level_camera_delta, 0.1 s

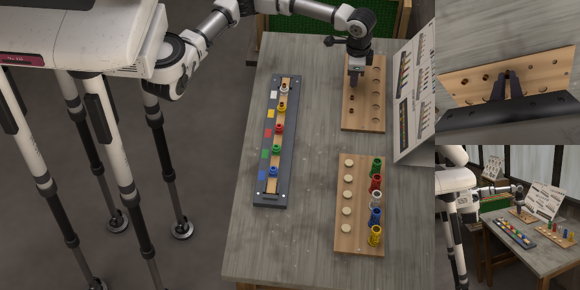R 305 1431 1364, 0 100 0, 16 0 99, 11. Base. Camera 2352, -6 78 62, 100 7 0

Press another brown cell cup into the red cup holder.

R488465489500500500489
